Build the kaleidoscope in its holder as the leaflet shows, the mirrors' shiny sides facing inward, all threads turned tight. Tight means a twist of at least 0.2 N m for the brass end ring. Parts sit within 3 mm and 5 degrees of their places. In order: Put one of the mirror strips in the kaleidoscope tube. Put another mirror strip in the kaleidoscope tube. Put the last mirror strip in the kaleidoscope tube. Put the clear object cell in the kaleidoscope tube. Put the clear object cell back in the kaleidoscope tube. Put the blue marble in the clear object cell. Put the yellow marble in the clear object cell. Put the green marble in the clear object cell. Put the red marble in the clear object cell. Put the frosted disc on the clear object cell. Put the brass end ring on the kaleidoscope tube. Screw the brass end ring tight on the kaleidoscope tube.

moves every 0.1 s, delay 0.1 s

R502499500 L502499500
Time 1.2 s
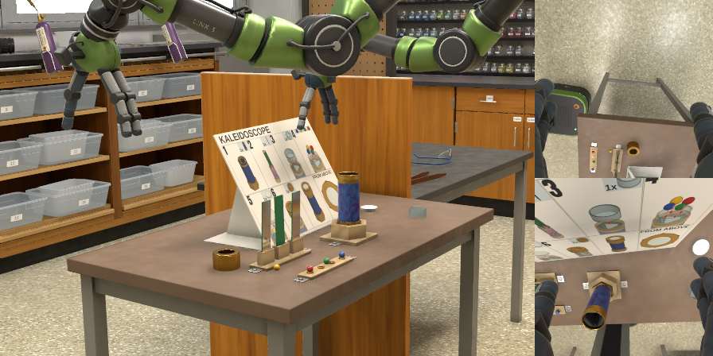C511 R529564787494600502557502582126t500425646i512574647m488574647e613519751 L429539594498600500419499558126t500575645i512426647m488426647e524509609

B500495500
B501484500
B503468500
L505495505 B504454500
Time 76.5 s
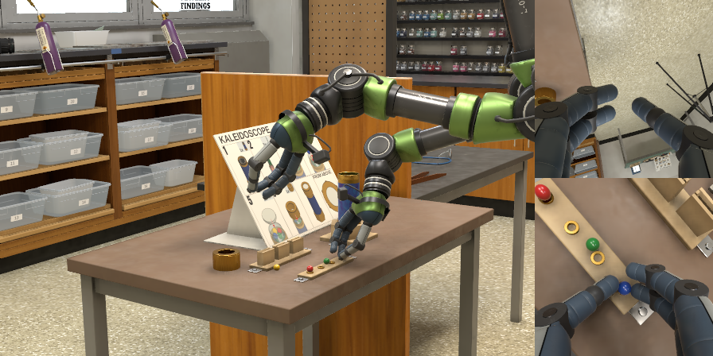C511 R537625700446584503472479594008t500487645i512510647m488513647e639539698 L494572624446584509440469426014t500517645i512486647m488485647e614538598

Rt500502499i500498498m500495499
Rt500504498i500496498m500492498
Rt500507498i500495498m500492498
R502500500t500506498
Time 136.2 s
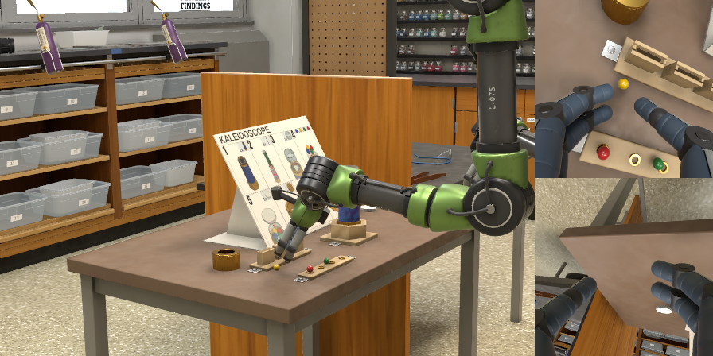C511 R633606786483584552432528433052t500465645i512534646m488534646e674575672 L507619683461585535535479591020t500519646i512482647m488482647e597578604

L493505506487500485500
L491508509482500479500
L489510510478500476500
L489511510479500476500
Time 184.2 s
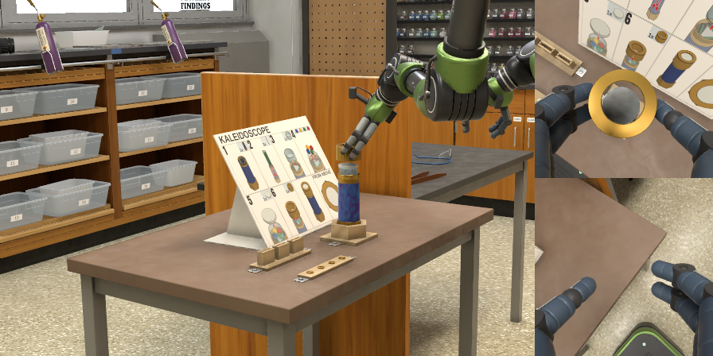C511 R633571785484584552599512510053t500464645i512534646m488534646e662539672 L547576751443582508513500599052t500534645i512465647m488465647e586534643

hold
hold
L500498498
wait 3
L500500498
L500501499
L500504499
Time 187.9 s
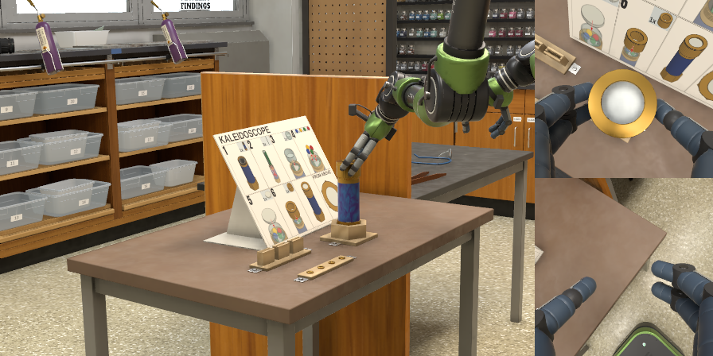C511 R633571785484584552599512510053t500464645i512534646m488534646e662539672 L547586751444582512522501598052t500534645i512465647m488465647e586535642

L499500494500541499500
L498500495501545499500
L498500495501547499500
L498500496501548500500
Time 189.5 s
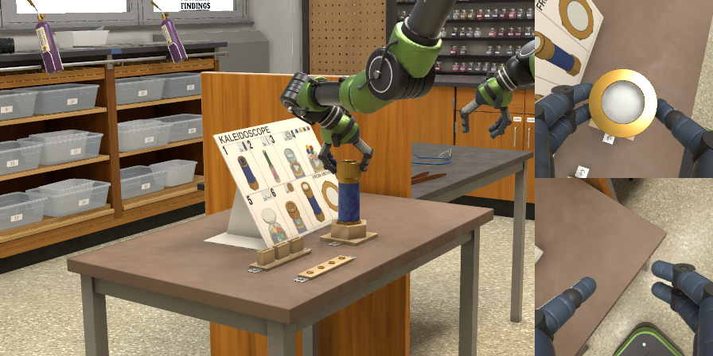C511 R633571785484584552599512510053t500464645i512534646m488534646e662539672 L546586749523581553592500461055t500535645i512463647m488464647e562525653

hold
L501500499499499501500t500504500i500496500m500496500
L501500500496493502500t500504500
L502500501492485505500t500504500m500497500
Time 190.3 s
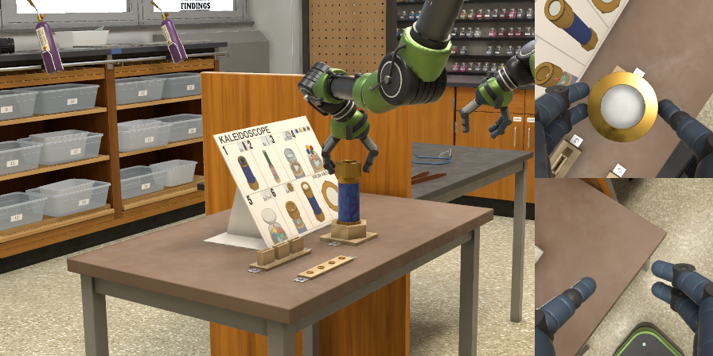C511 R633571785484584552599512510053t500464645i512534646m488534646e662539672 L546586750498593537600504495065t500541645i512459647m488459647e567527652

L501499505469445501500
L500499504475445498500
L500499502485445496500
L500499500493445497500
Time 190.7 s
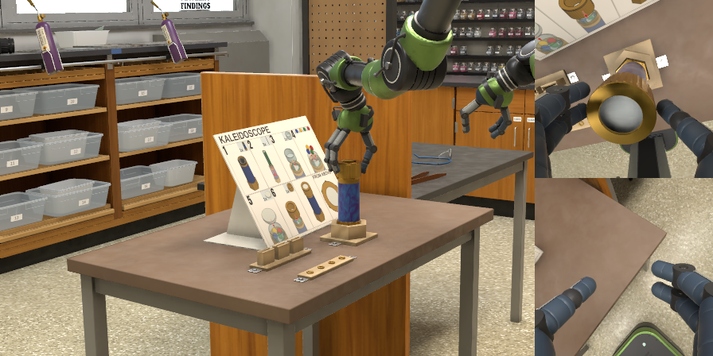C511 R633571785484584552599512510053t500464645i512534646m488534646e662539672 L546587751486599495583515553065t500541645i512460647m488459647e570522662

L500499498499445499500
L500499498500446500500
L500499499501448501500
L500499499501451501500
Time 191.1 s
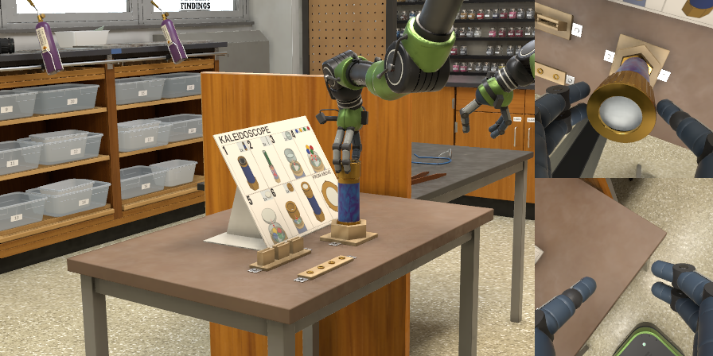C511 R633571785484584552599512510053t500464645i512534646m488534646e662539672 L546587751495599485534516593065t500541645i512460647m488459647e571522661

L499500500501461501500t500495500i500503500m500503500
L499499500501472500500t500497500
L500500499500485500500t500495500i500505500m500505500
L501499498500493500500t500495500i500505500m500505500
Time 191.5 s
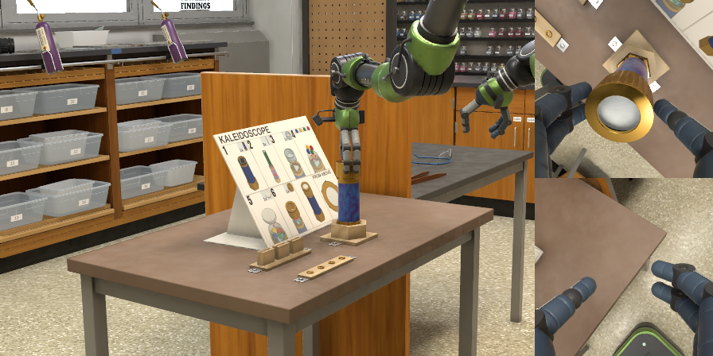C511 R633571785484584552599512510053t500464645i512534646m488534646e662539672 L546587751502599485491515598059t500538645i512462647m488461647e573524660

Lt500495500i500505500m500505500
Lt500499500i500501500m500501500
Lt500494499i500505499m500504499
Lt500487497i500509498m500509498
Lt500482496i500513498m500513498
hold
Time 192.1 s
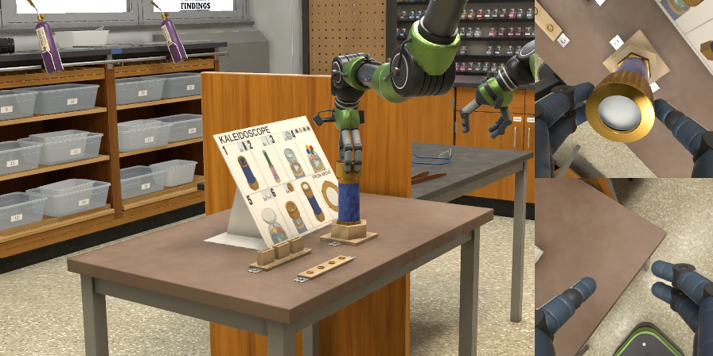C511 R633571785484584552599512510053t500464645i512534646m488534646e662539672 L546587751502599485487516598053t500535645i512465647m488465646e574524660

L500499498i500514498m500513498
hold
hold
L500499498500508500500
L501498498500518500500
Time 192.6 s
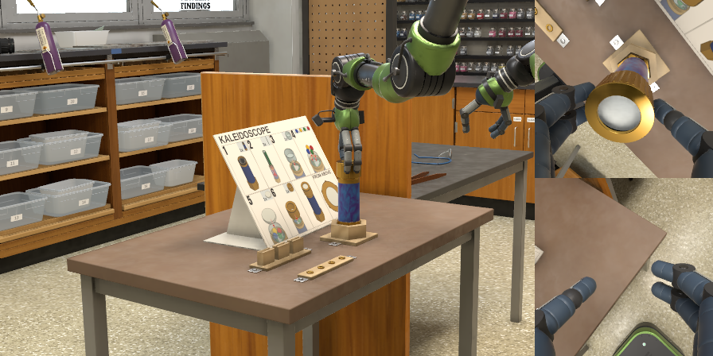C511 R633571785484584552599512510053t500464645i512534646m488534646e662539672 L546587751502599485488515598052t500534645i512465647m488465646e574524660

L501498498500535500500
L501499498500549500500
L501499498500560500500
L501499498500566500500
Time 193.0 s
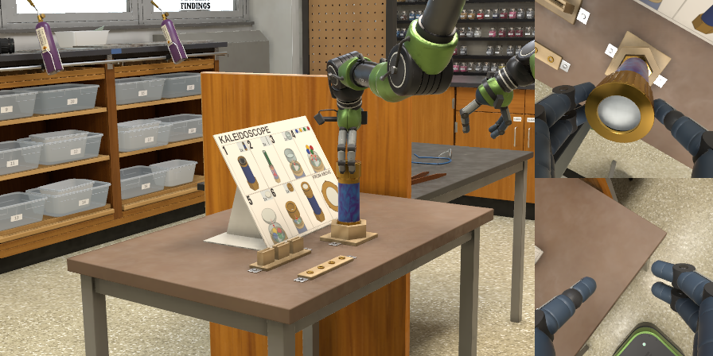C511 R633571785484584552599512510053t500464645i512534646m488534646e662539672 L546587751495599485529516594052t500534645i512465647m488465647e572524660

L502499497500568499500
L501499497500569499500
L501499497500568499500
L500499497499568500500
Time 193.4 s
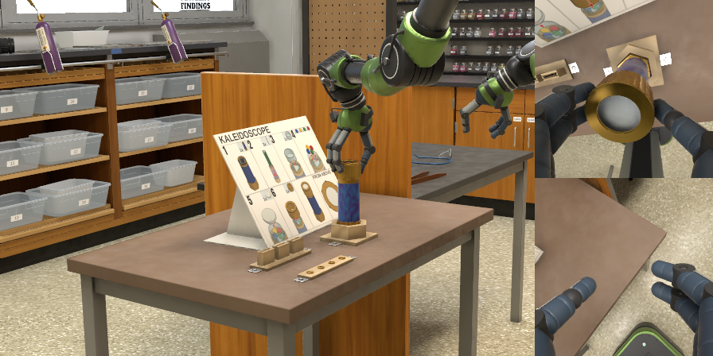C511 R633571785484584552599512510053t500464645i512534646m488534646e662539672 L547587750486599493588516544052t500534645i512465647m488465647e569520665

L500499496499568500500
L500499496499569500500
L499498497499569500500
L499498497499568500500
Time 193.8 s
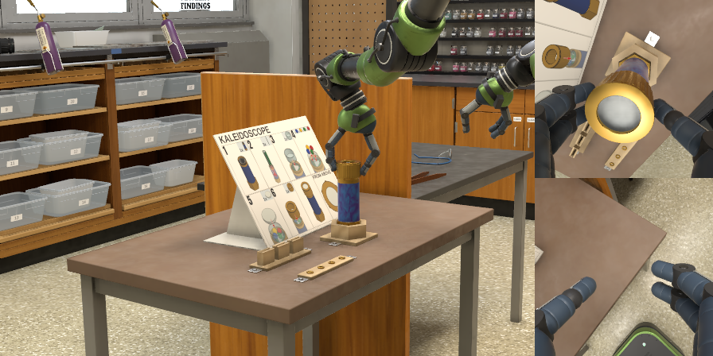C511 R633571785484584552599512510053t500464645i512534646m488534646e662539672 L547587750485599506593516466052t500534645i512465647m488465647e567513672

L499498497499568500500
L499499497500568500500
L498499498500569500500
L498499498500569500500
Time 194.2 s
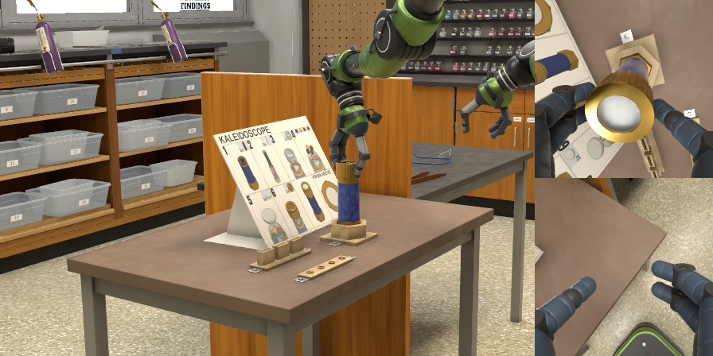C511 R633571785484584552599512510053t500464645i512534646m488534646e662539672 L546587750494599515539516410052t500534645i512465647m488465646e568508677

L498499499500569501500
L499499499500568501500
L499499500500568501500
L499499500500568501500
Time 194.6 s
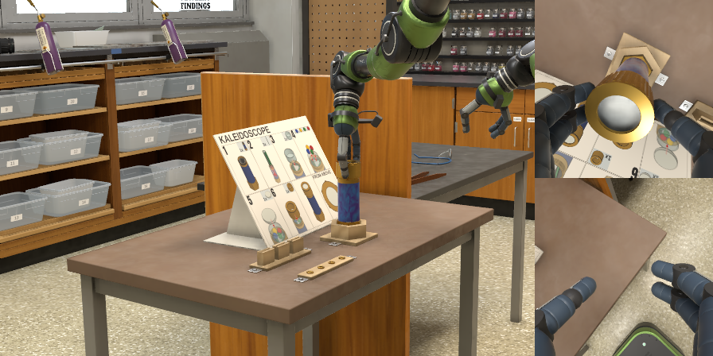C511 R633571785484584552599512510053t500464645i512534646m488534646e662539672 L546587750507599514461516409052t500534645i512465647m488465647e571509677

L499499500500569501500
L500499500501569500500
L500499500501569500500
L500499500501568500500
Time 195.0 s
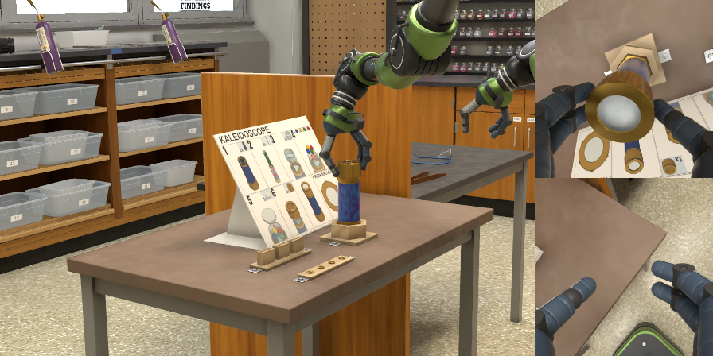C511 R633571785484584552599512510053t500464645i512534646m488534646e662539672 L546587750515599505407516467052t500534645i512465647m488465647e574515671

L501499500501568500500
L501499500501568500500
L501499499501566500500
L501499499501562500500
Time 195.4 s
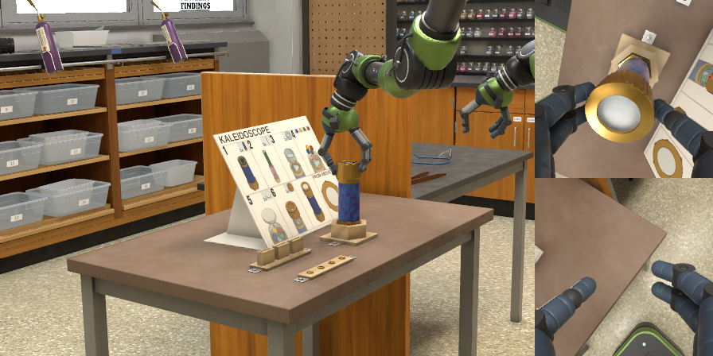C511 R633571785484584552599512510053t500464645i512534646m488534646e662539672 L546587751514599492412516545052t500534645i512465647m488465647e575521664

L501499499501551500500
L501499499501537500500t500487497i500510498m500510498
L500499499501521500500t500496500i500504500m500503500
Lt500501500i500499500m500499500
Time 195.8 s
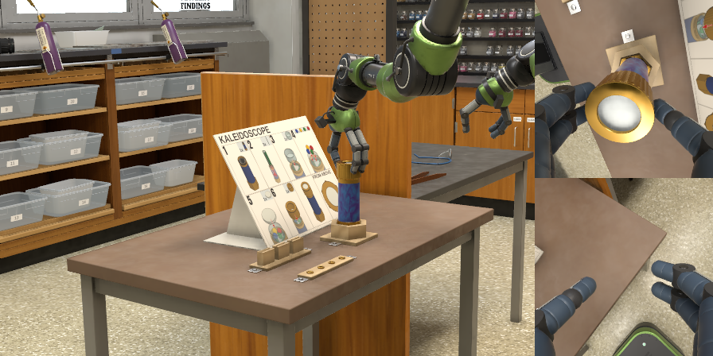C511 R633571785484584552599512510053t500464645i512534646m488534646e662539672 L546587751507599486450515585052t500534645i512465647m488465647e575524660

Lt500502500i500498500m500498500
L500499498t500502500i500498500m500497500
Lm500498500
L500499498500499499500t500504500i500496500m500496500
L500499498500492500500t500504500i500497500m500497500
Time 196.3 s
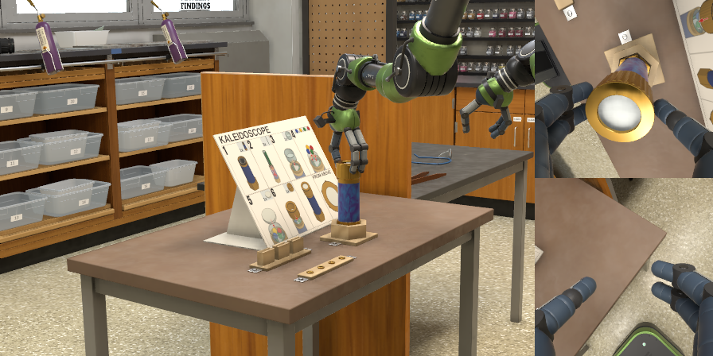C511 R633571785484584552599512510053t500464645i512534646m488534646e662539672 L546587751507599487454515588058t500537645i512462647m488462647e575524660

L500499498500482500500m500498500
L500499498499465500500
L500499497499451500500
L499499497500440500500
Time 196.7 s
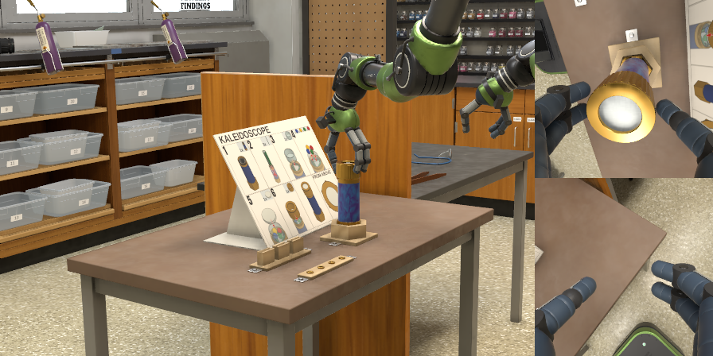C511 R633571785484584552599512510053t500464645i512534646m488534646e662539672 L546587750511599488433516573064t500541645i512460647m488460647e575524661

L499499498500435501500
L499499498500432501500
L500499498500431501500
L500499497500431501500
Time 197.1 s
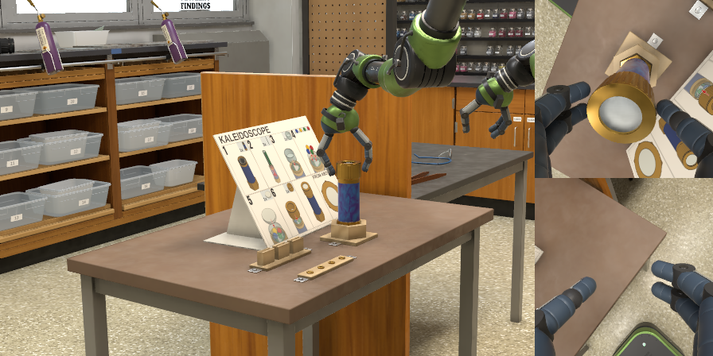C511 R633571785484584552599512510053t500464645i512534646m488534646e662539672 L546587750516599499402516506064t500541645i512460647m488460647e575521665

L500499497500432501500
L501499497499432500500
L501498497499432500500
L501498498499432500500
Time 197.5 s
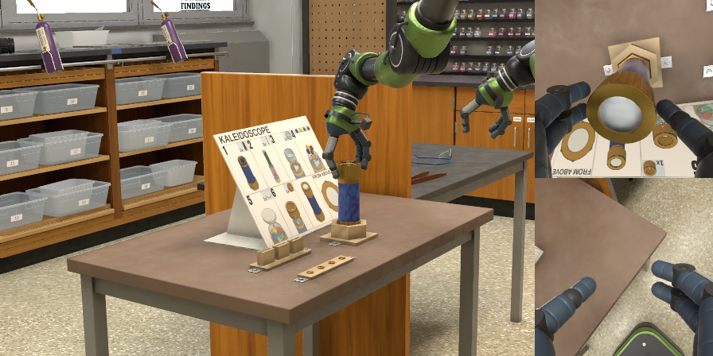C511 R633571785484584552599512510053t500464645i512534646m488534646e662539672 L546587750512599511429516432064t500541645i512460647m488460647e574515672

L501499497499432500500
L501499498500432500500
L501499498500432500500
L502498498500432500500
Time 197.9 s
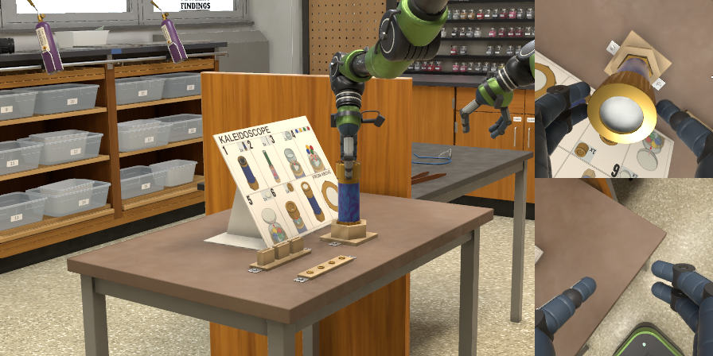C511 R633571785484584552599512510053t500464645i512534646m488534646e662539672 L546587750500599516500516401064t500541645i512460647m488460647e570508678

L501498498500432500500
L501498498500432499500
L501499499500432499500
L501499499500431499500
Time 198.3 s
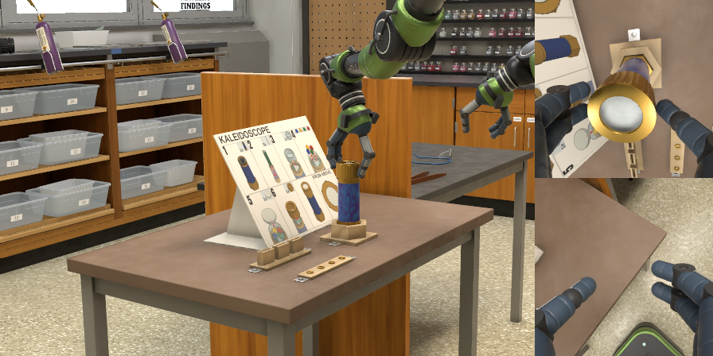C511 R633571785484584552599512510053t500464645i512534646m488534646e662539672 L546587750488599511572516432064t500541645i512460647m488460647e567508677

L501500499500431500500
L501499499500432500500
L501499500501432500500
L500499500501432500500
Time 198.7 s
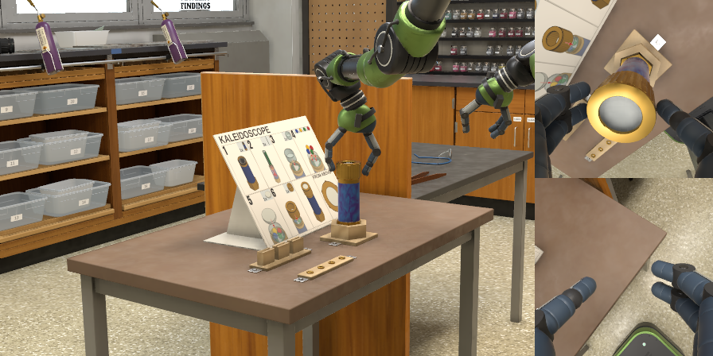C511 R633571785484584552599512510053t500464645i512534646m488534646e662539672 L546587750484599498598516506064t500541645i512460647m488460647e567514671

L499500499501432500500
L499500499501432500500
L499499499501432500500
L500499500501433500500
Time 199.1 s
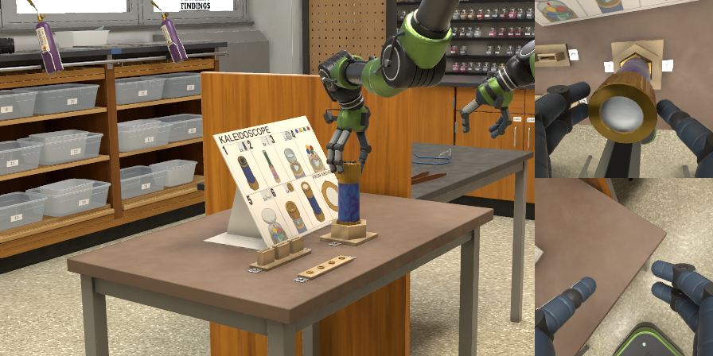C511 R633571785484584552599512510053t500464645i512534646m488534646e662539672 L546587750490599487563517576064t500541645i512460647m488460647e570520664

L500499500501437500500t500499501i500501500m500501500
L500500500501449500500t500496500i500503500m500503500
L500499499501464501500t500497500
L500499499501480501500t500495500i500505500m500505500
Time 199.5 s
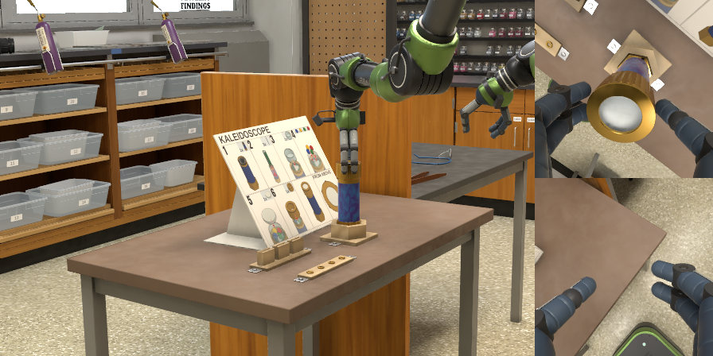C511 R633571785484584552599512510053t500464645i512534646m488534646e662539672 L546587751501599484499516599061t500539645i512461647m488461647e573524660

L500499498500491501500t500495500i500505500m500505500
Lt500495500i500505500m500505500
Lt500499500i500501500m500501500
Lt500493499i500505499m500505499
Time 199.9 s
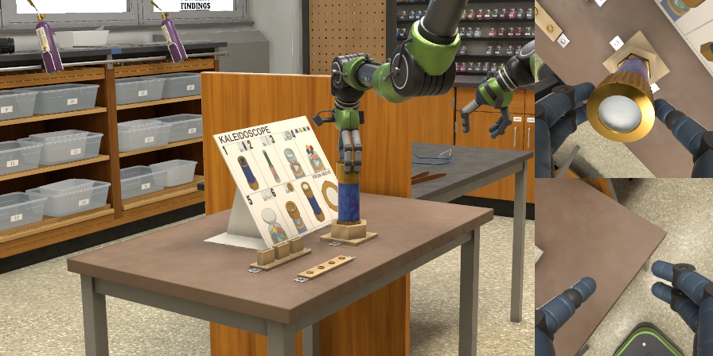C511 R633571785484584552599512510053t500464645i512534646m488534646e662539672 L546587751502599484487516598055t500536646i512464647m488464647e574524660

Lt500486497i500510498m500510498
Lt500482495i500513497m500513497
Lt500483496m500512498
Lt500483496i500514497m500514497
Lm500514498
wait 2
L501499499500508499500
L502499499500518499500
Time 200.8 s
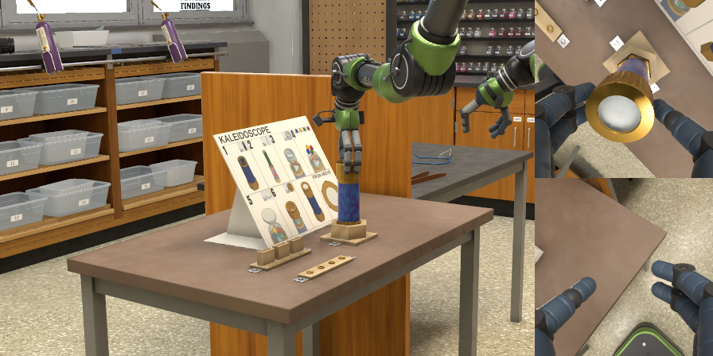C511 R633571785484584552599512510053t500464645i512534646m488534646e662539672 L546587751502599484487516598052t500534645i512465647m488465647e574524660

L502499499500535499500
L502499498500549500500
L502499498500560500500
L502499498500566499500
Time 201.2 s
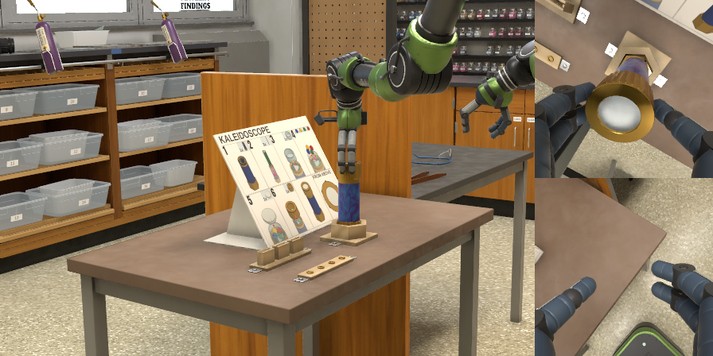C511 R633571785484584552599512510053t500464645i512534646m488534646e662539672 L546587751495599485529516594052t500534645i512466647m488466647e572523661

L501499497500568499500
L501499497501569499500
L501499497501568499500
L500499497500568499500
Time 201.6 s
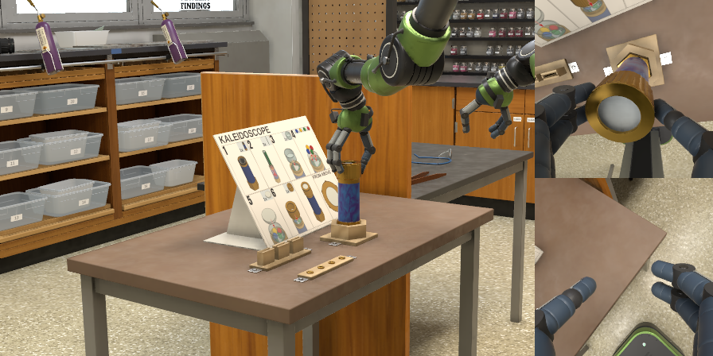C511 R633571785484584552599512510053t500464645i512534646m488534646e662539672 L547587750486599493588516544052t500534645i512466647m488465647e569519665

L500499497500568499500
L500499497500568499500
L500499497500568500500
L499499497500568500500
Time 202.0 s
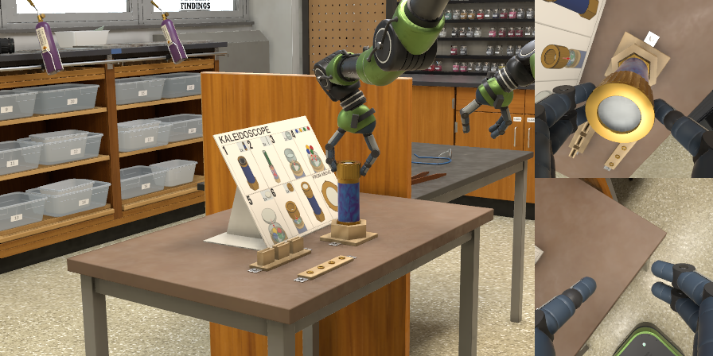C511 R633571785484584552599512510053t500464645i512534646m488534646e662539672 L547587750486599506593515467052t500534645i512466646m488466647e567512672

L499499497500569500500
L499499498500569500500
L499499498500568500500
L499499499500568500500
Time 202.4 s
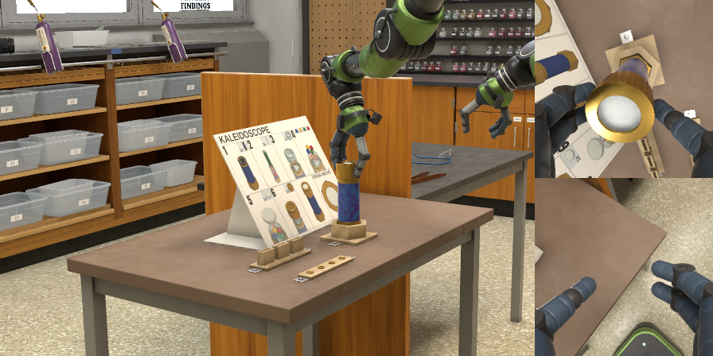C511 R633571785484584552599512510053t500464645i512534646m488534646e662539672 L546587750494599515539516409052t500534645i512466646m488466647e568507677

L499499499500568500500
L498499500500569501500
L499499500501569501500
L499499500501569501500
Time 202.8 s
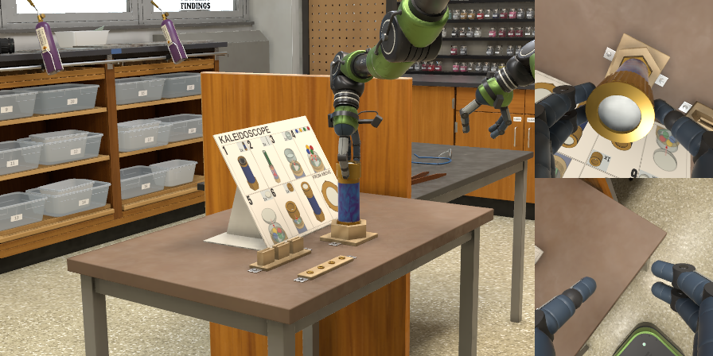C511 R633571785484584552599512510053t500464645i512534646m488534646e662539672 L546587750507599514461516409052t500534645i512466647m488466647e571508677

L499499500501569500500
L499499501501569500500
L500499501501569500500
L501499501502568500500
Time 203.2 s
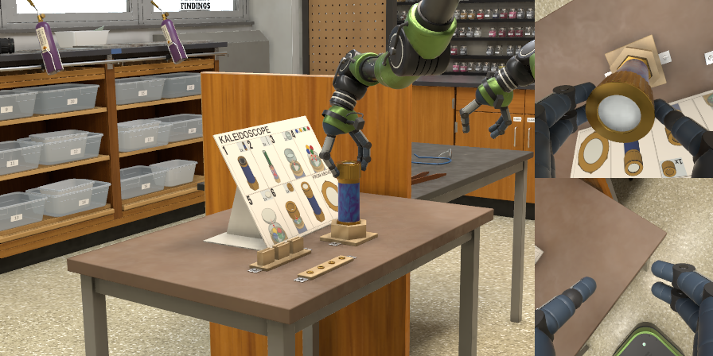C511 R633571785484584552599512510053t500464645i512534646m488534646e662539672 L546587750516599504407517466052t500534645i512466647m488466647e574515671

L501499501502568500500
L502499501502568500500
L502499501502567500500
L502499501502563499500
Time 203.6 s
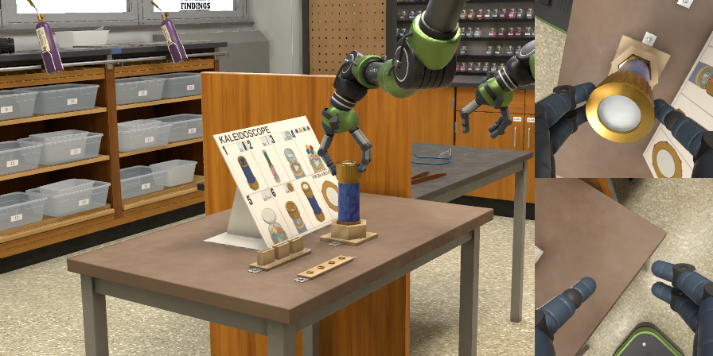C511 R633571785484584552599512510053t500464645i512534646m488534646e662539672 L546587750514599491412517544052t500534645i512466647m488466647e575521665

L502499500502551499500
L501499500502537499500t500487498i500510498m500510498
L501499500502521499500t500496500i500503500m500503500
L501499499501510499500t500501500i500499500m500499500
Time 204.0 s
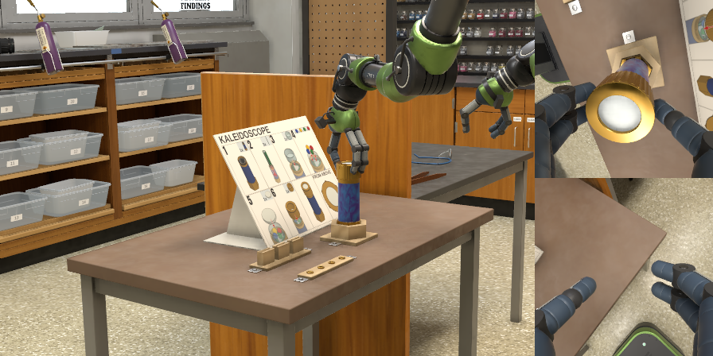C511 R633571785484584552599512510053t500464645i512534646m488534646e662539672 L546587751507599486450516585052t500535645i512466647m488466647e575524661

Lt500502500i500498500m500498500
Lt500502500i500498500m500498500
Li500498500m500498500
L500499499500498500500t500504500i500496500m500496500
L500499499500491500500
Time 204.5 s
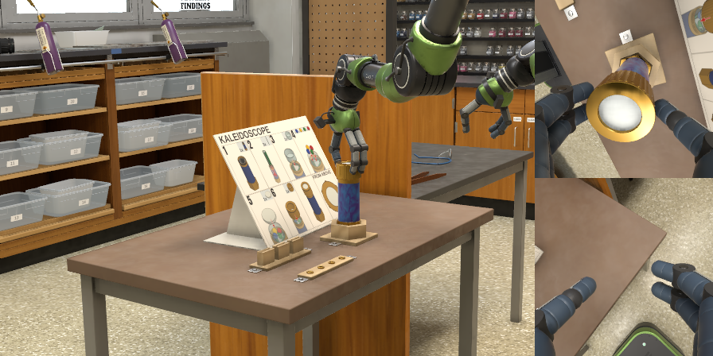C511 R633571785484584552599512510053t500464645i512534646m488534646e662539672 L546587751507599486455516588057t500537645i512463647m488463647e575524660

L500499498500482500500
L500499498500466500500i500499500
L500499497500451500500
L499499498500440500500
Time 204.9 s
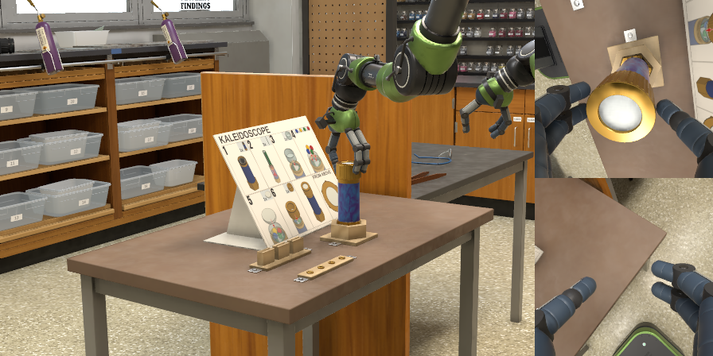C511 R633571785484584552599512510053t500464645i512534646m488534646e662539672 L546587751510599487439516577064t500541645i512460647m488460647e575524661

L499499498500434501500
L499499498500432501500
L500499497499432501500
L500499497499432501500
